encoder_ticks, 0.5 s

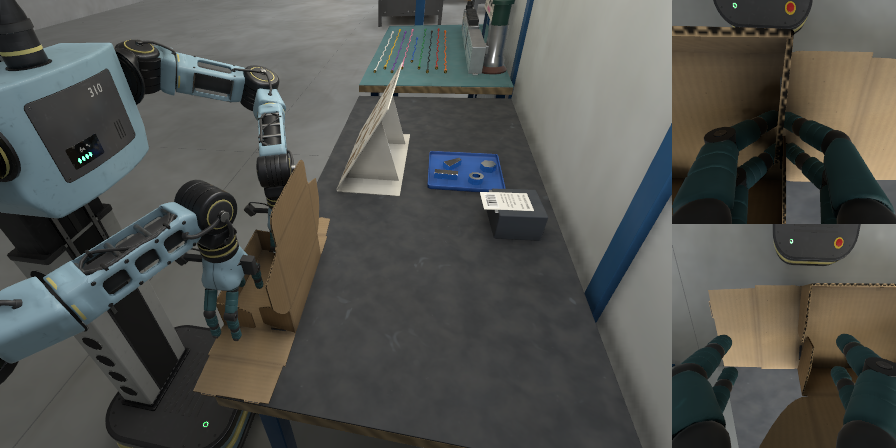R joints 61 46 -73 113 70 -94 -28, 419 -152 907, 0 0 -100, -4 100 0, 100, tips 19 -58 131, 19 58 131, -19 58 131, -19 -58 131. L joints 68 36 -95 102 68 -77 -18, 420 105 818, 1 0 -100, -3 100 0, 0, tips 18 3 130, 19 -11 131, -19 -6 130, -19 7 130. Torso joints 723. Base. Camera 719 -545 1435, -20 76 -62, 98 21 -6
2746,2566,1219,3336,2850,979,1727,100,19,-58,131,19,58,131,-19,58,131,-19,-58,131,2820,2454,969,3212,2818,1175,1841,0,18,3,130,19,-11,131,-19,-6,130,-19,7,130,723,0,0,2048

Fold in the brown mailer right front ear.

2746,2566,1218,3334,2849,979,1726,100,19,-58,131,19,58,131,-19,58,131,-19,-58,131,2819,2437,972,3164,2830,1182,1795,0,19,-8,125,19,8,122,-19,10,122,-19,-9,122,723,0,0,2048
